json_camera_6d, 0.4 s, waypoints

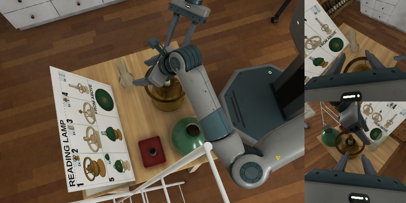R 81 -196 848, -30 80 52, -83 -49 27, 51. L -37 -105 851, -49 3 87, 46 -84 29, 80. Camera 923, -8 -37 -93
{"right": {"position": [0.081, -0.196, 0.848], "rotation": [-0.475, 0.351, -0.807, -0.826, -0.494, 0.271], "gripper": 0.051}, "left": {"position": [-0.037, -0.105, 0.851], "rotation": [-0.738, -0.547, -0.395, 0.465, -0.837, 0.290], "gripper": 0.080}}

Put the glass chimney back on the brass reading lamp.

{"right": {"position": [0.081, -0.196, 0.848], "rotation": [-0.474, 0.351, -0.807, -0.827, -0.493, 0.271], "gripper": 0.051}, "left": {"position": [-0.122, -0.120, 0.923], "rotation": [-0.729, -0.555, -0.400, 0.475, -0.831, 0.289], "gripper": 0.080}}
